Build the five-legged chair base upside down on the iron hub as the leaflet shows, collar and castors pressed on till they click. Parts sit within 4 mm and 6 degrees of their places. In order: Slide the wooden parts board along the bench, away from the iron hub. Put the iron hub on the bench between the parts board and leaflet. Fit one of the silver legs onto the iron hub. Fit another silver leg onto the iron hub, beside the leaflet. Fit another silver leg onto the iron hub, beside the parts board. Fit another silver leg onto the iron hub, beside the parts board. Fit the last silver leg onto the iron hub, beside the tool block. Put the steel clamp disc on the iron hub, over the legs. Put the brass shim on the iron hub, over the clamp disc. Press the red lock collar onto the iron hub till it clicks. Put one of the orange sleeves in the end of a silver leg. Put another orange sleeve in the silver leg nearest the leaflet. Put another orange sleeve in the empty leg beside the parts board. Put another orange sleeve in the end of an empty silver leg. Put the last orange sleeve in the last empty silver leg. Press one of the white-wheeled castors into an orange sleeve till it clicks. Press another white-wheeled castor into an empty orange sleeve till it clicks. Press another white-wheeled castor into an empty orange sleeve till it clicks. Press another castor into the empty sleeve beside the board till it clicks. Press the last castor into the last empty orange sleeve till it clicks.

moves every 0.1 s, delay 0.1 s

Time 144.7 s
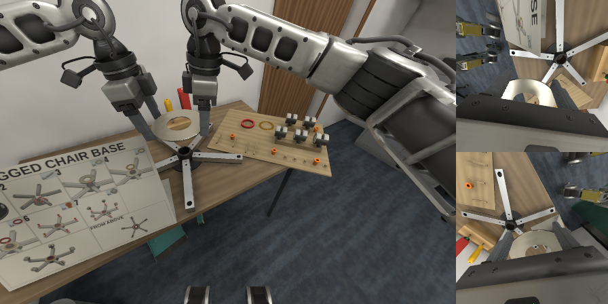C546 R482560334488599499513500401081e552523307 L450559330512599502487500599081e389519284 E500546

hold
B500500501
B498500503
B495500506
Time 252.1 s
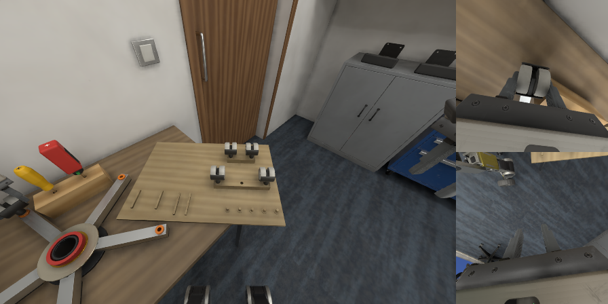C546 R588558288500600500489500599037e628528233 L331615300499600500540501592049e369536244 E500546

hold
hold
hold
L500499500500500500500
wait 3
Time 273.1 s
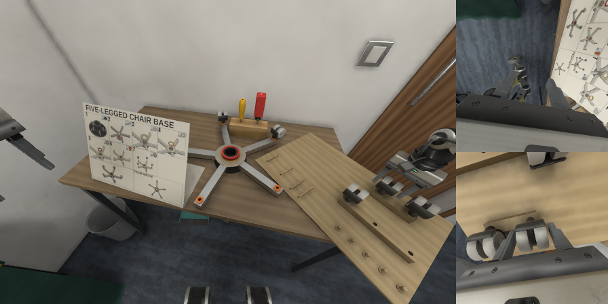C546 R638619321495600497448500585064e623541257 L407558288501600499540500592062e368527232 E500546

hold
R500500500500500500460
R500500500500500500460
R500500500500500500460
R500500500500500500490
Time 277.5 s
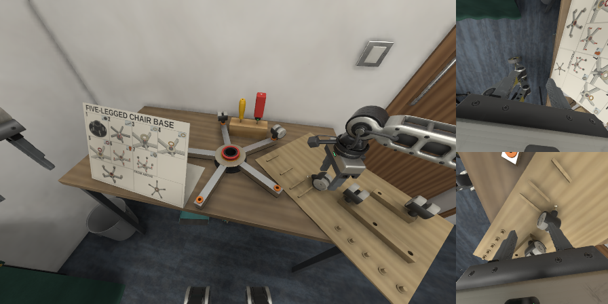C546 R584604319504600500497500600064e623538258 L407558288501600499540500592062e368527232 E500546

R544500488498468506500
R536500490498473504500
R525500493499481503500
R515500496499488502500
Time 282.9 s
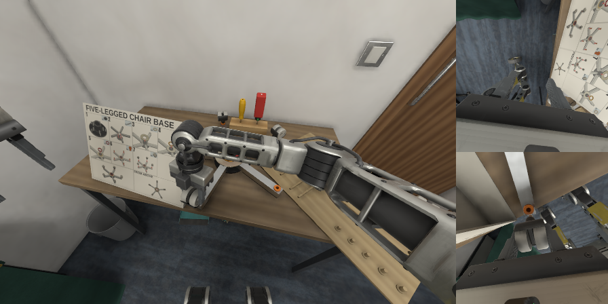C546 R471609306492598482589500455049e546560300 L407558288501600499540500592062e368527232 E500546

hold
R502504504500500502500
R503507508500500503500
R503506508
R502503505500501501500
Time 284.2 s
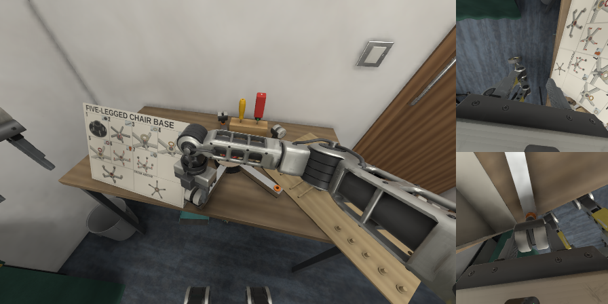C546 R472613309492599491590503456049e546561300 L407558288501600499540500592062e368527232 E500546

R499503497507500497500
hold
R500500500
hold
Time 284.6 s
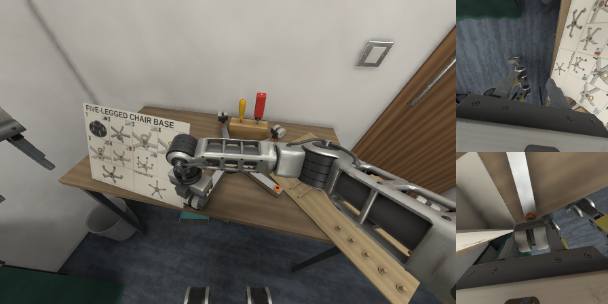C546 R471614308496600500590503456049e545560300 L407558288501600499540500592062e368527232 E500546

hold
hold
R500506500
R500511500500500499500
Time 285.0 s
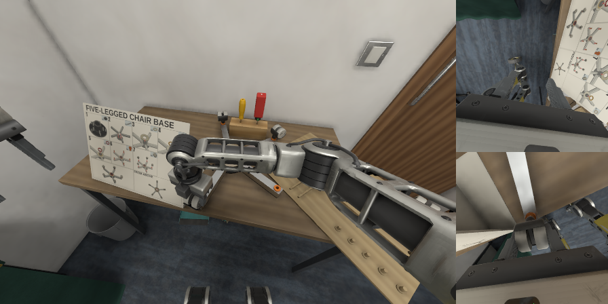C546 R471615308496600499590503456049e545561300 L407558288501600499540500592062e368527232 E500546

R500513500
R500513500
R501516500
R500518500499500501500
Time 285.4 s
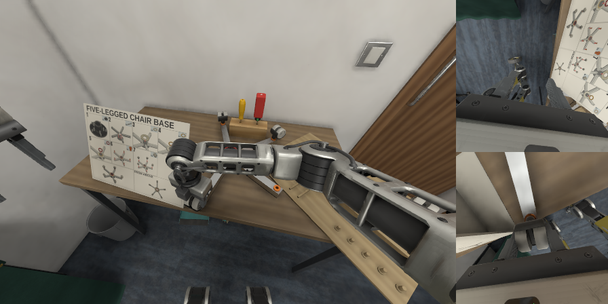C545 R471617308498600500590502456049e544561300 L407558288501600499540500592062e367527233 E500546

hold
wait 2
R501512500
R501506500
R501503500
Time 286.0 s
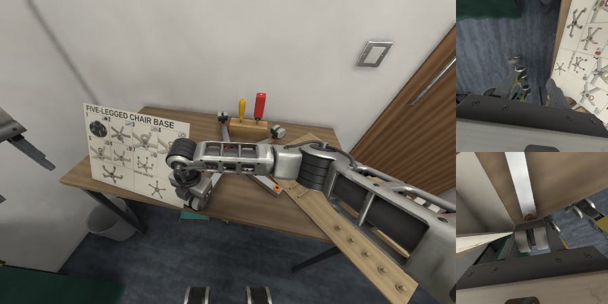C546 R471617308498600500590502456049e544561300 L407558288501600499540500592062e368527232 E500546

R500500500
R500499501
R500498501
hold
hold
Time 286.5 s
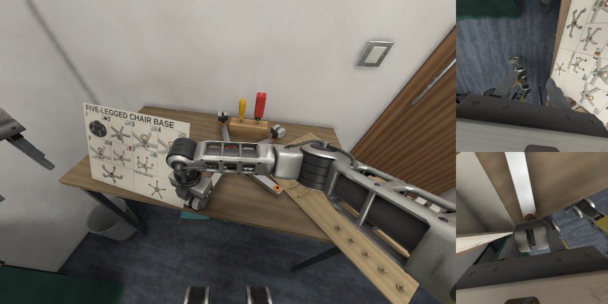C546 R472616308498600499590502456049e545561300 L407558288501600499540500592062e368527232 E500546

hold
R501499500500500500515
hold
hold
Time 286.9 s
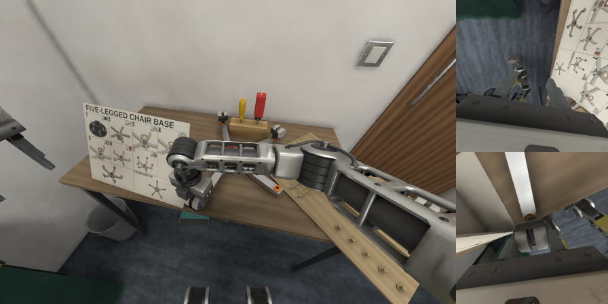C546 R472616308497600499590502456064e545561300 L407558288501600499540500592062e368527232 E500546

hold
R499499500
R500488500501500499500
R502475500501500498500
R509464502502498497500
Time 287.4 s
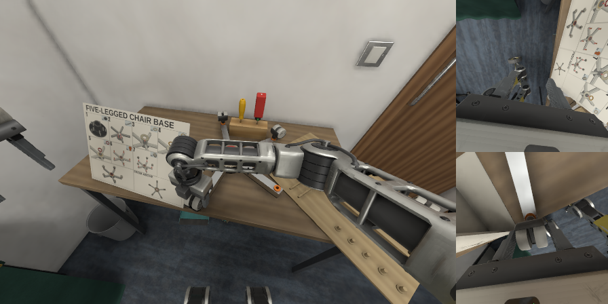C546 R472612308498600500590502456064e545558301 L407558288501600499540500592062e368527232 E500546

R518461506503495498500
R536473511506490497500
R550488515508485496500
R557499517510483497500
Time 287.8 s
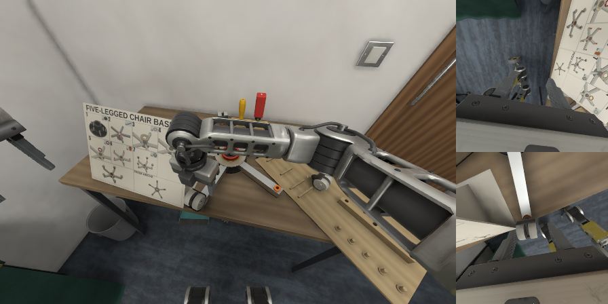C546 R483599311502600507594501466064e557551304 L407558288501600499540500592062e368527232 E500546

R557504517510483497500
R556506517510484497500
R555506517510484498500
R556506517511483499500
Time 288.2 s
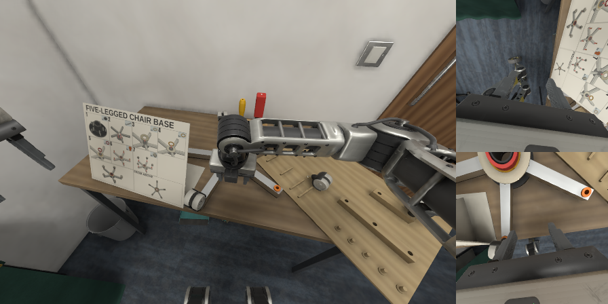C546 R507601319502597523600501490064e582548299 L407558288501600499540500592062e368527232 E500546

R555506517511483500500
R555507516510484501500
R554506516510484501500
R554505516511483502500
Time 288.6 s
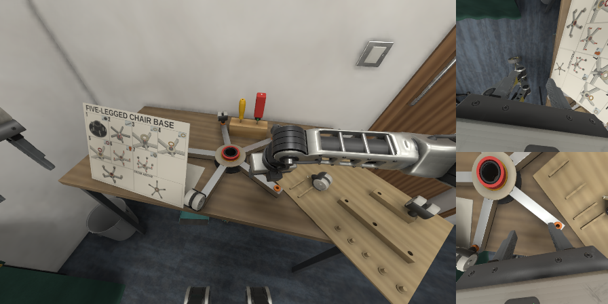C546 R531603326493592538599501515064e607545282 L407558288501600499540500592062e368527232 E500546

R554505516511483502500
R554505516510483503500
R553505516510484504500
R549505514509485504500
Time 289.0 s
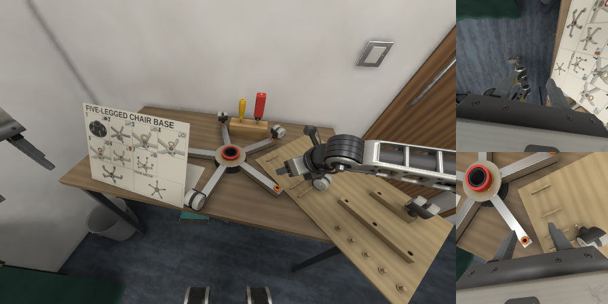C546 R554605333479585548592501540064e622540260 L407558288501600499540500592062e368527232 E500546

R545504512508486504500
R540504512507487504500
R536503511507488504500
R533503509506489504500
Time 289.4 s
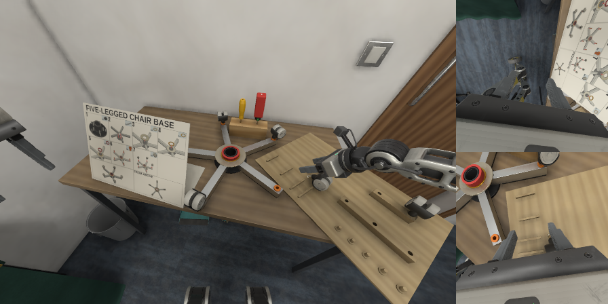C546 R573607338464578551582501557064e625537251 L407558288501600499540500592062e368527232 E500546

R528502508505491503500
R521501506504493503500
R515500505503494502500
R511501503502495501500
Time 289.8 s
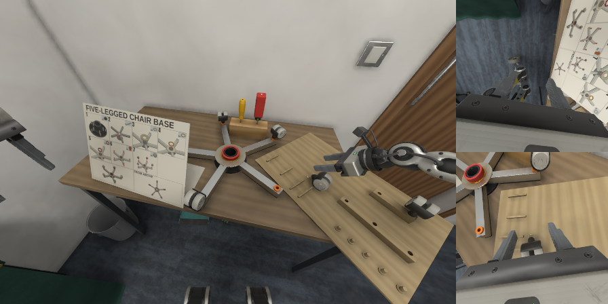C546 R585608341454572551575501566064e625538249 L407558288501600499540500592062e368527232 E500546

R506501502
hold
R500500500
hold
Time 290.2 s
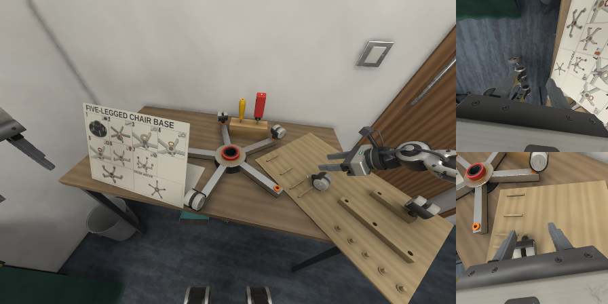C546 R587608342452571551572500569064e625538250 L407558288501600499540500592062e368527232 E500546

hold
B494500497
B481500490
B470500484
B467500484
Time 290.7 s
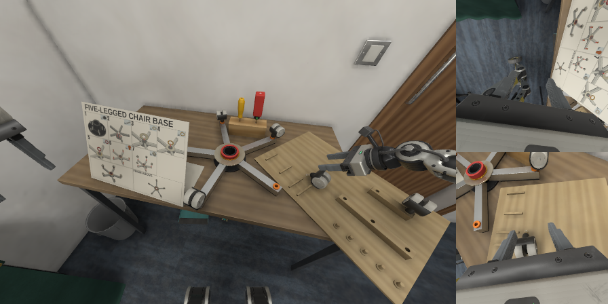C546 R587608342452572550572500569064e626538246 L407558288501600499540501592062e368527231 E500546

B477500489
hold
hold
hold
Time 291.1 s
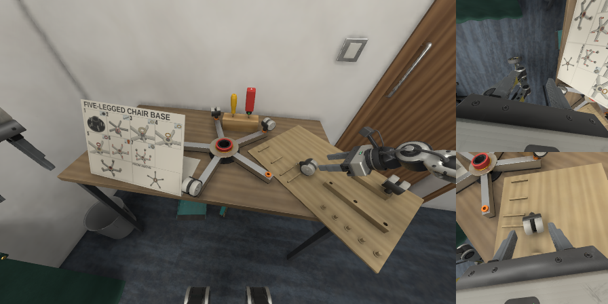C545 R587608342452571551573500569064e625538250 L407558288501600499540500592062e368527233 E500546

hold
hold
hold
R496509503
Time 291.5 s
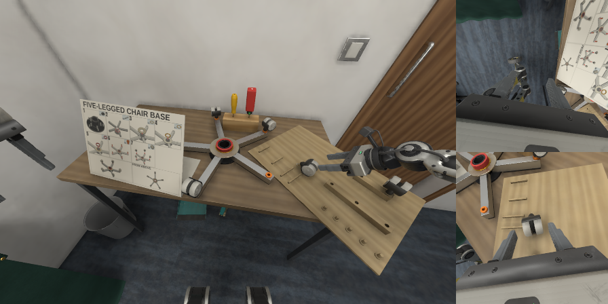C546 R587608342452571551572500569064e625538250 L407558288501600499540500592062e368527232 E500546

R492518506
R490523509
R490522511
R490522510500499500500
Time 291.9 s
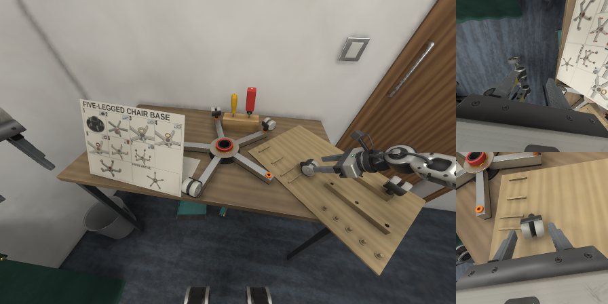C546 R584616345452571551572500569064e623543255 L407558288501600499540500592062e368527232 E500546

R491520509
R493516508
R494510506
R497505502
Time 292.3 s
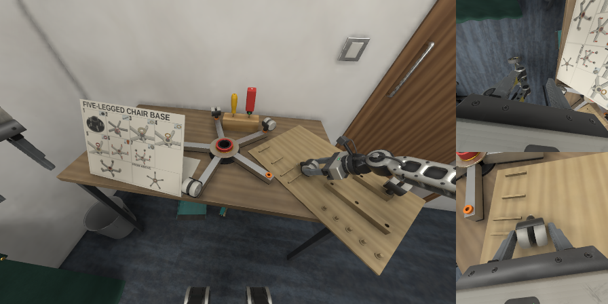C546 R580623349451571550572500570064e620548260 L407558288501600499540500592062e368527232 E500546

R500502500
hold
hold
R500500500500500500460
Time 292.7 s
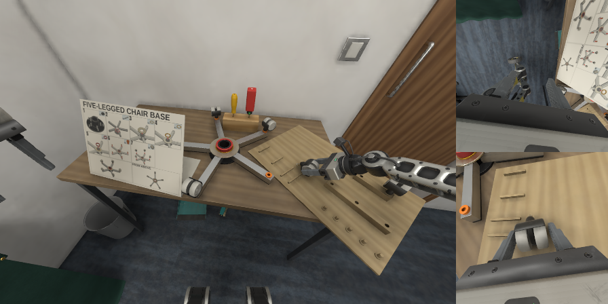C546 R580624349451571550572500570064e620548261 L407558288501600499540500592062e368527232 E500546

R500500500500500500460
R500500500500500500460
R500500500500500500490
R500498500500500500490
R500488500500500500490
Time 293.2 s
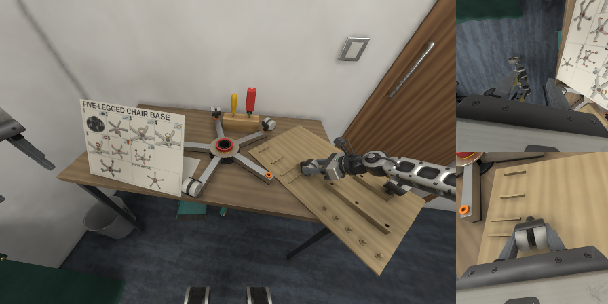C546 R580624349451571550572500570049e620548260 L407558288501600499540500592062e368527232 E500546

R498476500499500499500
R488468496494499495500
R476466492489499490500
R465473487482498483500
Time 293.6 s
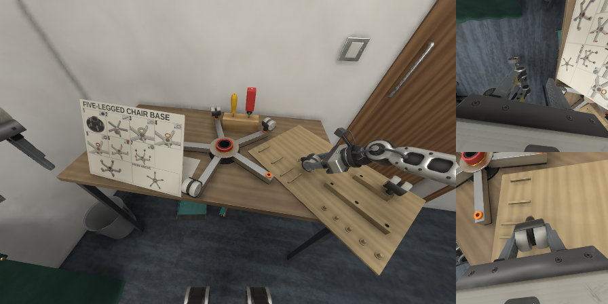C546 R574612347456579544571500570049e621540261 L407558288501600499540500592062e368527232 E500546

R456483484477498478500
R452490483476498475500
R451493482476498474500e455487562
R453495481476498474500e445487561
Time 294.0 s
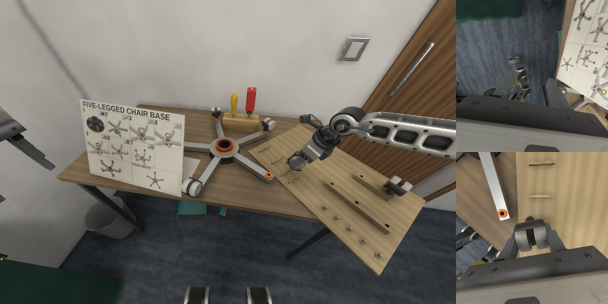C546 R555607340487598512569500572049e609534282 L407558288501600499540500592062e368527232 E500546

R457498483478498476500e437492555
R468504487484498483500
R481508492491499491500
R492508496496500497500
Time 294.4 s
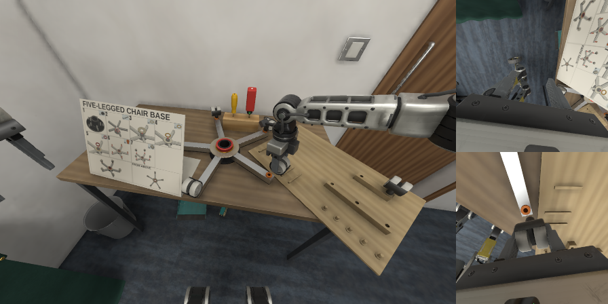C546 R542608334514598488567499574049e589533298 L407558288501600499540500592062e368527232 E500546

hold
hold
hold
hold
R497503502499500499500
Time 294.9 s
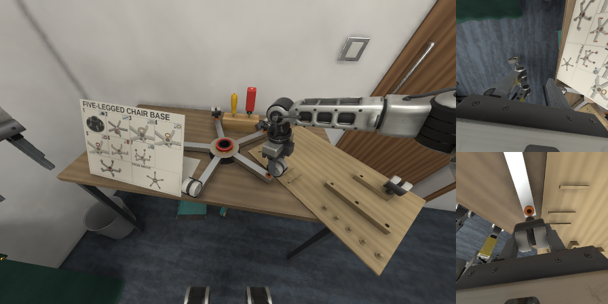C546 R541609334514598487567500574049e588533299 L407558288501600499540500592062e368527232 E500546

R494506503498500499500
R495505503498500499500
R498503502
R499502501
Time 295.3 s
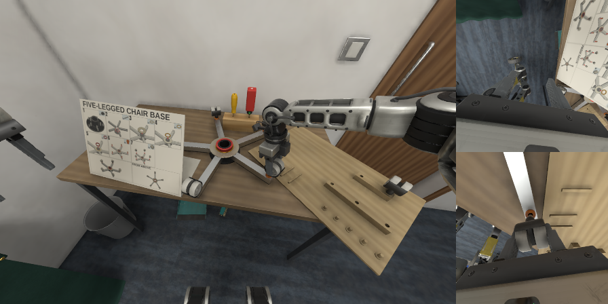C546 R539610335515598485568501574049e584535300 L407558288501600499540500592062e368527232 E500546

R498501501
R498502502
R499502501500500501500
R501502499503500504500
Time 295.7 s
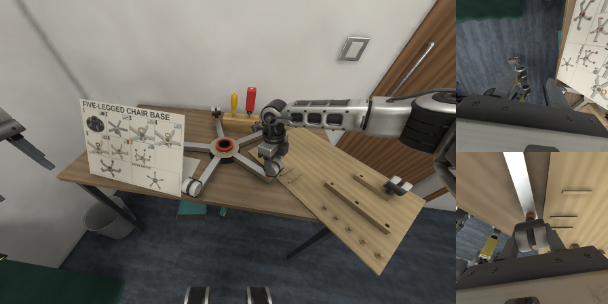C546 R539611336515598485567501574049e583535300 L407558288501600499540500592062e368527232 E500546

R503503497507500507500
R504505497509500509500
R504505497508500509500
R502503498505500506500
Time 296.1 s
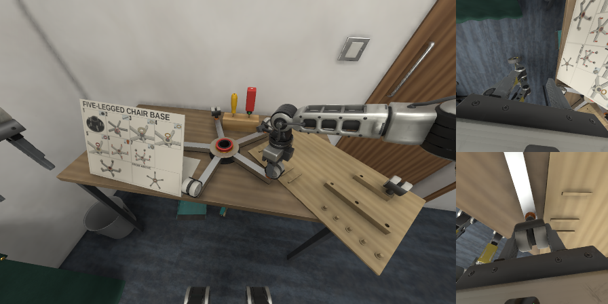C546 R540613335503600496567501574049e593536295 L407558288501600499540500592062e368527232 E500546

hold
hold
hold
R500505500
R500511500
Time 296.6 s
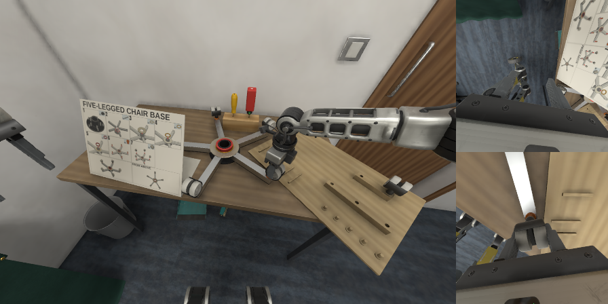C546 R540614335501600498567501574049e594536295 L407558288501600499540500592062e368527232 E500546

R500513499
R500512500
R500515500
R500517500
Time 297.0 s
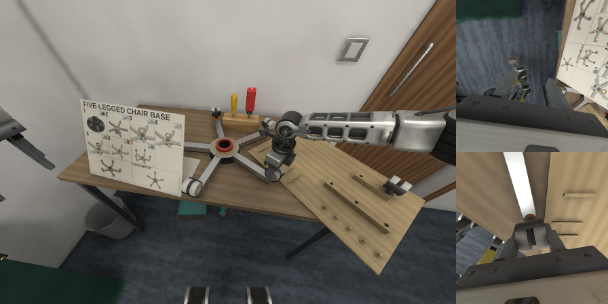C545 R540616335501600499567500574049e594538295 L407558288501600499540500592062e368527233 E500546

hold
hold
hold
R500511501
R500505501
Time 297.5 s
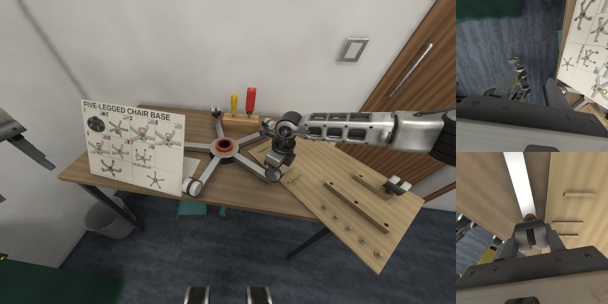C545 R540616335501600499567500574049e594538296 L407558288501600499540500592062e368527233 E500546

R499502501
R499499500
R499498500
R499497500
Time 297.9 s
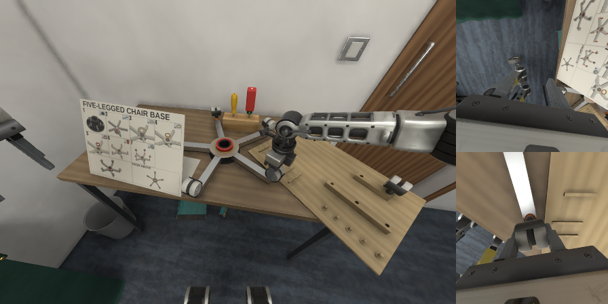C546 R540616334501600498567500574049e594537294 L407558288501600499540500592062e368527232 E500546

hold
hold
hold
R499499500500500501515
hold
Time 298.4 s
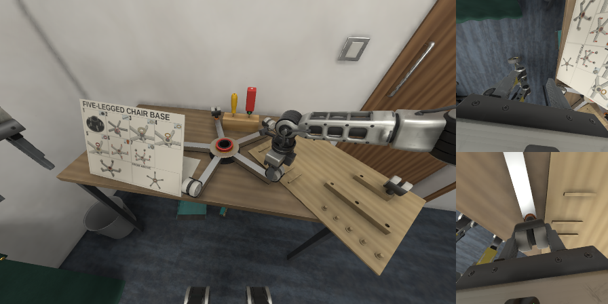C546 R540616334502600498567500574049e594537295 L407558288501600499540500592062e368527232 E500546

hold
hold
R501494500
R500483500502500501500
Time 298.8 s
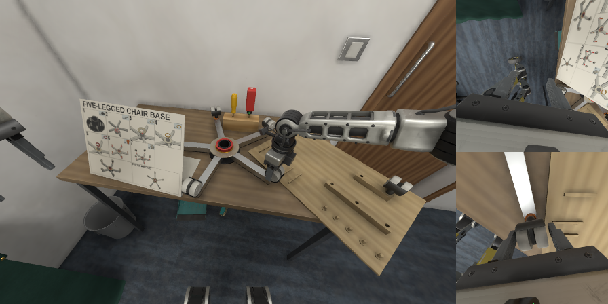C546 R540615334501600498568501574064e594537294 L407558288501600499540500592062e368527232 E500546

R503471500502501502500
R510462499501504501500
R523464498500511500500e520481486
R540478495499520500500e525487478
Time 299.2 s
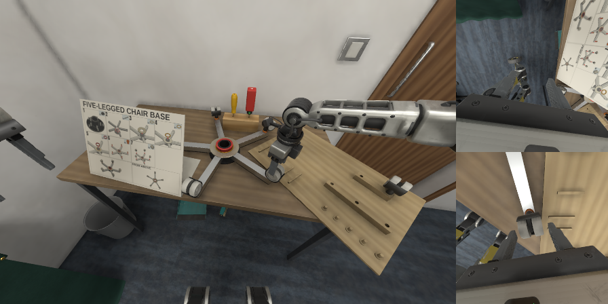C546 R543602334499600500571500571064e601530290 L407558288501600499540500592062e368526232 E500546

R552492493499526500500e531495471
R556500492499527499500e529498468
R556503492498527499500
R555504493498527500500
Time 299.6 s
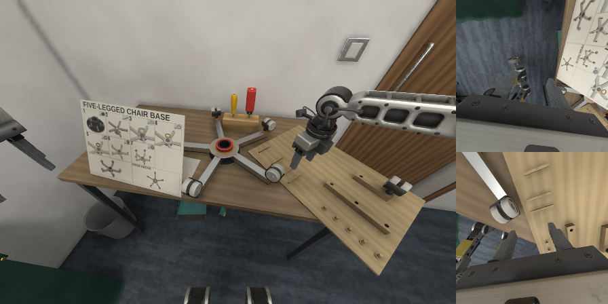C546 R565598331500600499592501540064e613529277 L407558288501600499540500592062e368527232 E500546

R555504493499528500500
R555505493499528499500
R555504493499527499500
R555504493499527500500
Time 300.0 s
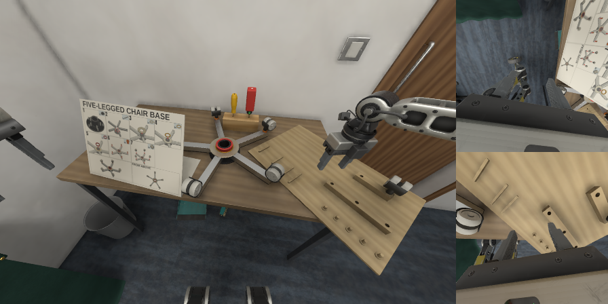C546 R589600328499600498600501499064e620530265 L407558288501600499540500592062e368527232 E500546

R556505493499527500500
R555505493499527500500
R555504493499527500500
R555504493499527500500e504499491
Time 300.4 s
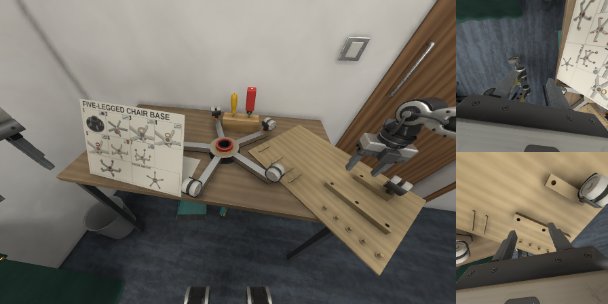C546 R613602325497600497591501459064e624531257 L407558288501600499540500592062e368527232 E500546

R554504493499527500500e502498496
R552504494499526500500
R544504494499522500500
R532503496499516500500
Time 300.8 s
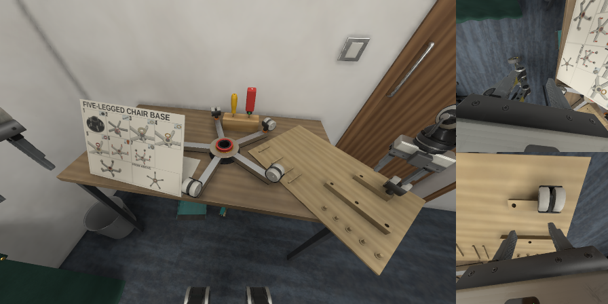C546 R636604322495600496568501427064e624531256 L407558288501600499540500592062e368527232 E500546

R521502498500510500500
R515501499500507500500
R509501499500505499500
hold
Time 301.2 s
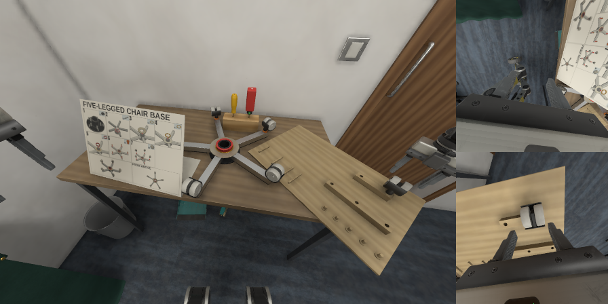C546 R644605321494600497556501417064e623532257 L407558288501600499540500592062e368527232 E500546

R501500499
hold
hold
hold
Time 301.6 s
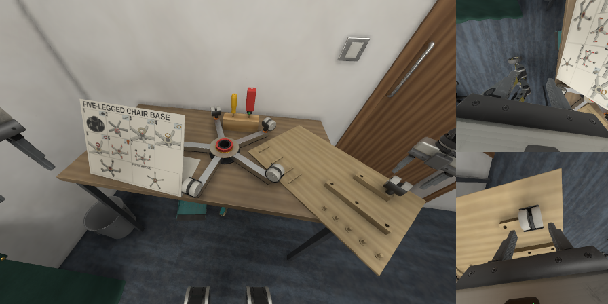C546 R645605321495600497556500417064e624532257 L407558288501600499540500592062e368527232 E500546

R500511500
R501522500500499500500
R501528500
R500526500
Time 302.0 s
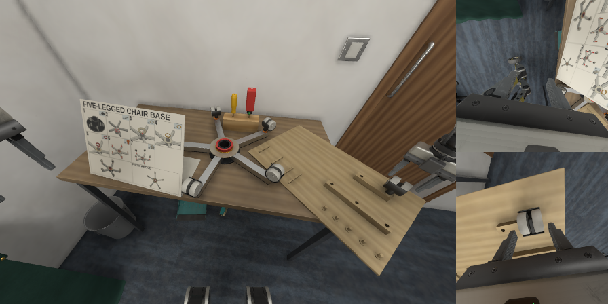C546 R645612321495600497557500418064e623534259 L407558288501600499540500592062e368527232 E500546

R500521499
R500515500
R500508500
hold
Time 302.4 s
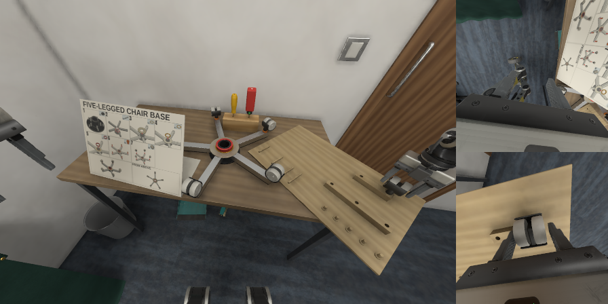C546 R645619321495600497557500418064e622537261 L407558288501600499540500592062e368527232 E500546

hold
hold
R500500501500500500460
R500500501500500500460
R500500500500500500460
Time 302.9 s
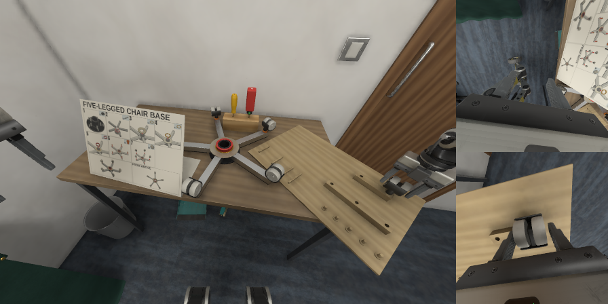C546 R645619321495600497557500418049e622537261 L407558288501600499540500592062e368527232 E500546

R500500500500500500490
R500498500500500500490
R500487500500500500490
R498475499499499501500
R484468497499491501500
